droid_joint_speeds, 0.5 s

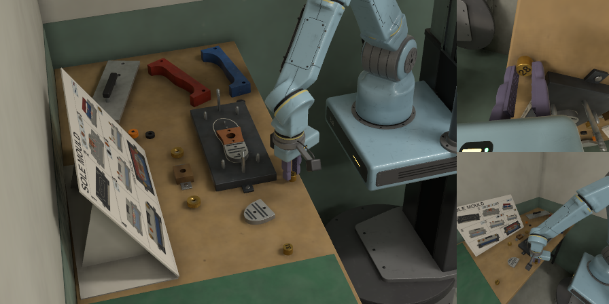R joints -40 27 -2 115 -10 43 87, 411 279 23, 1 0 -100, 87 49 1, 18. Torso joints 454. Base. Camera 808 1521 1106, -16 -77 -62, -97 24 -4

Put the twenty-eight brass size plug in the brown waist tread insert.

[0.22, -0.17, -0.03, -0.09, -0.08, 0.32, -0.35, 1.00, 0.000, 0.000, 0.000, 0.000]
